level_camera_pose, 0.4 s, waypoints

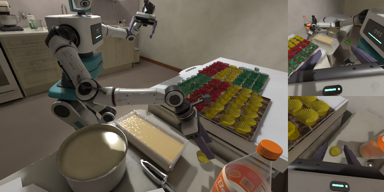R 271 442 365, 61 77 -17, -27 0 -96, 67. L -18 125 951, -22 54 -82, -98 -11 19, 128. Camera 522, 2 52 85, 100 -5 0
R568611341561577483473500404067 L495531488478554418402489519128

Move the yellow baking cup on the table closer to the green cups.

R567624342
